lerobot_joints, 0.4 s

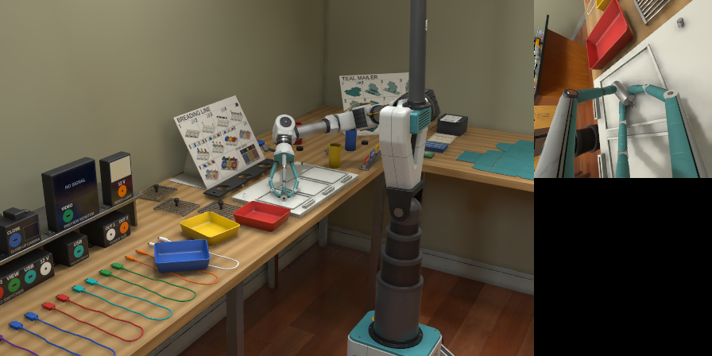R joints 70 36 -82 89 -60 69 -81, 434 79 885, -40 66 -64, 33 -55 -77, 26, tips 0 -21 199, 17 9 199, -16 9 199. Torso joints 317. Base. Camera -685 2013 1794, 49 -80 -35, -85 -53 0
{"j1.pos": 69.6, "j2.pos": 36.1, "j3.pos": -82.0, "j4.pos": 89.5, "j5.pos": -59.9, "j6.pos": 68.9, "j7.pos": -80.6, "grip.pos": 15, "thumb_x.pos": 0.0, "thumb_y.pos": -20.6, "thumb_z.pos": 199.5, "index_x.pos": 17.0, "index_y.pos": 8.7, "index_z.pos": 198.9, "middle_x.pos": -16.3, "middle_y.pos": 8.7, "middle_z.pos": 198.8, "t1.pos": 316.6, "forward.pos": 0.0, "left.pos": 0.0, "turn_left.pos": 0.0}

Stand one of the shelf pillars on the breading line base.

{"j1.pos": 72.9, "j2.pos": 36.0, "j3.pos": -82.0, "j4.pos": 91.7, "j5.pos": -61.2, "j6.pos": 69.8, "j7.pos": -76.1, "grip.pos": 4, "thumb_x.pos": 0.0, "thumb_y.pos": -2.9, "thumb_z.pos": 193.9, "index_x.pos": -4.2, "index_y.pos": -3.2, "index_z.pos": 191.0, "middle_x.pos": 4.7, "middle_y.pos": -3.3, "middle_z.pos": 190.8, "t1.pos": 316.6, "forward.pos": -0.1, "left.pos": -0.2, "turn_left.pos": 0.0}
